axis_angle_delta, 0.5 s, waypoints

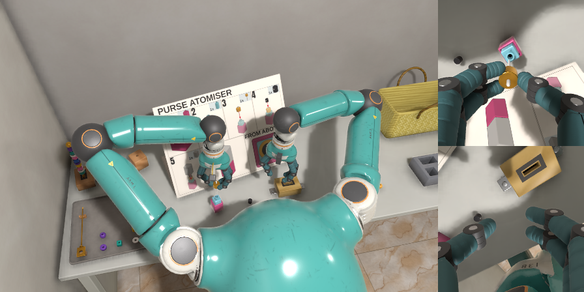R 313 -119 130, 0 0 -100, -57 -82 0, 31, tips 0 -25 145, 12 23 147, -12 24 147. L 334 80 138, 0 0 -100, 38 93 0, 11, tips 0 14 145, 12 -14 146, -12 -14 146. Base. Camera -322 236 1034, 66 -17 -73, -28 -96 -3

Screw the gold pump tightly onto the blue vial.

right position: 0.0 -0.1 0.1; thumb: 0.0 0.0 0.0; index: 0.0 -0.1 0.0; middle: 0.0 -0.1 0.0
left position: 0.0 0.0 -3.0; rotation: 0.00 -0.30 -0.95 1.4; gripper: 0.0; thumb: 0.0 -0.9 -0.3; index: 0.0 0.7 -0.3; middle: 0.0 0.6 -0.2
base: 0.0 0.0 0.0
